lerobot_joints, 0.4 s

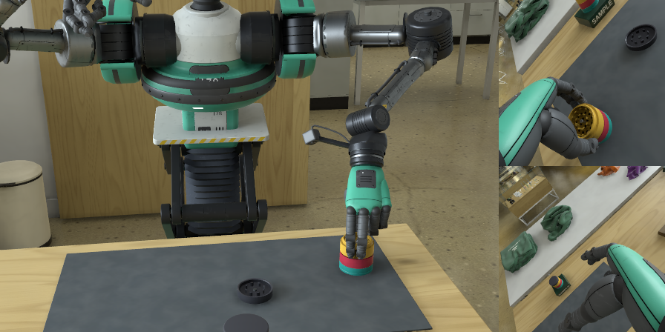R joints 108 59 -52 125 -109 94 -46, 489 -150 456, 55 65 -52, 65 -73 -22, 96, tips 15 -12 123, 24 105 124, 6 106 125, -10 40 66, -22 39 60. L joints 115 64 -123 109 62 -41 48, 551 245 51, -1 1 -100, -98 22 1, 53, tips 15 -11 124, 23 -78 125, 6 -79 125, -10 -40 58, -21 -40 52. Torso joints 203. Camera 1527 -18 590, -93 7 -36, 8 100 -1
{"right_j1.pos": 108.2, "right_j2.pos": 59.1, "right_j3.pos": -51.8, "right_j4.pos": 124.7, "right_j5.pos": -108.9, "right_j6.pos": 94.3, "right_j7.pos": -46.3, "right_grip.pos": 100, "right_thumb_x.pos": 15.1, "right_thumb_y.pos": -12.3, "right_thumb_z.pos": 123.0, "right_index_x.pos": 23.7, "right_index_y.pos": 105.4, "right_index_z.pos": 124.3, "right_middle_x.pos": 6.1, "right_middle_y.pos": 106.3, "right_middle_z.pos": 125.3, "right_ring_x.pos": -9.7, "right_ring_y.pos": 39.9, "right_ring_z.pos": 66.3, "right_little_x.pos": -21.6, "right_little_y.pos": 39.4, "right_little_z.pos": 60.0, "left_j1.pos": 115.2, "left_j2.pos": 63.5, "left_j3.pos": -122.7, "left_j4.pos": 109.1, "left_j5.pos": 62.1, "left_j6.pos": -41.2, "left_j7.pos": 47.7, "left_grip.pos": 55, "left_thumb_x.pos": 14.6, "left_thumb_y.pos": -11.0, "left_thumb_z.pos": 124.4, "left_index_x.pos": 23.3, "left_index_y.pos": -77.6, "left_index_z.pos": 125.1, "left_middle_x.pos": 6.1, "left_middle_y.pos": -79.4, "left_middle_z.pos": 124.9, "left_ring_x.pos": -9.9, "left_ring_y.pos": -40.5, "left_ring_z.pos": 57.5, "left_little_x.pos": -21.2, "left_little_y.pos": -40.3, "left_little_z.pos": 52.1, "t1.pos": 203.4}

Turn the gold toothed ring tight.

{"right_j1.pos": 108.6, "right_j2.pos": 58.7, "right_j3.pos": -51.7, "right_j4.pos": 124.2, "right_j5.pos": -108.8, "right_j6.pos": 94.6, "right_j7.pos": -46.5, "right_grip.pos": 100, "right_thumb_x.pos": 14.9, "right_thumb_y.pos": -12.0, "right_thumb_z.pos": 123.1, "right_index_x.pos": 23.8, "right_index_y.pos": 105.4, "right_index_z.pos": 124.3, "right_middle_x.pos": 5.4, "right_middle_y.pos": 106.3, "right_middle_z.pos": 125.3, "right_ring_x.pos": -9.7, "right_ring_y.pos": 40.2, "right_ring_z.pos": 66.0, "right_little_x.pos": -21.5, "right_little_y.pos": 39.4, "right_little_z.pos": 59.9, "left_j1.pos": 108.9, "left_j2.pos": 64.2, "left_j3.pos": -115.7, "left_j4.pos": 98.3, "left_j5.pos": 102.7, "left_j6.pos": -36.7, "left_j7.pos": -18.1, "left_grip.pos": 39, "left_thumb_x.pos": 17.3, "left_thumb_y.pos": -34.1, "left_thumb_z.pos": 121.3, "left_index_x.pos": 22.4, "left_index_y.pos": -68.0, "left_index_z.pos": 123.9, "left_middle_x.pos": 6.2, "left_middle_y.pos": -68.6, "left_middle_z.pos": 122.9, "left_ring_x.pos": -10.4, "left_ring_y.pos": -41.0, "left_ring_z.pos": 57.0, "left_little_x.pos": -21.0, "left_little_y.pos": -40.6, "left_little_z.pos": 51.5, "t1.pos": 201.2}
